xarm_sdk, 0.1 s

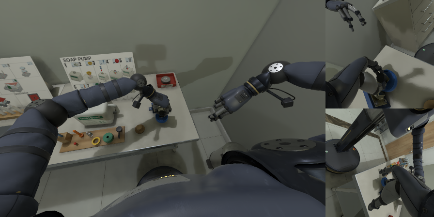R 311 -340 1004, 32 14 -94, -41 91 -1, 96, tips 15 -8 124, 24 102 125, 6 102 126, -10 40 66, -22 39 60. L 439 -103 901, 0 0 -100, 43 90 0, 24, tips 16 -27 124, 24 -66 126, 6 -66 125, -10 -43 56, -22 -41 51. Base. Head -16 55. Camera 120 -19 1415, 55 -16 -82, -27 -96 0
right.set_servo_cartesian([311.4, -339.6, 1004.1, -179.7, 20.2, -155.8])
right.set_gripper_position(846)
right.move_thumb(15.3, -8.4, 124.1)
right.move_index(23.9, 102.3, 125.4)
right.move_middle(6.4, 101.9, 125.6)
right.move_ring(-9.8, 40.0, 66.1)
right.move_little(-21.6, 38.8, 59.6)
left.set_servo_cartesian([438.7, -103.4, 901.3, 179.7, 0.1, 154.6])
left.set_gripper_position(213)
left.move_thumb(15.7, -26.5, 124.2)
left.move_index(24.1, -65.5, 125.7)
left.move_middle(6.5, -65.6, 125.3)
left.move_ring(-10.1, -43.0, 56.0)
left.move_little(-21.7, -41.5, 51.3)
base.move(0.0, 0.0, 0.0)
head.move(-15.8, 55.1)

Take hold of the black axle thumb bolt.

right.set_servo_cartesian([311.4, -340.1, 1004.3, -179.7, 20.2, -155.9])
right.set_gripper_position(843)
right.move_thumb(15.3, -8.6, 124.5)
right.move_index(23.7, 101.5, 125.5)
right.move_middle(6.3, 102.1, 125.6)
right.move_ring(-9.8, 40.0, 66.2)
right.move_little(-20.6, 38.7, 59.7)
left.set_servo_cartesian([438.8, -103.7, 901.1, 179.7, 0.0, 129.1])
left.set_gripper_position(81)
left.move_thumb(16.1, -42.9, 119.3)
left.move_index(22.7, -56.7, 123.3)
left.move_middle(6.2, -56.5, 122.0)
left.move_ring(-10.2, -43.3, 55.8)
left.move_little(-21.0, -40.6, 52.0)
base.move(0.1, 0.0, 0.0)
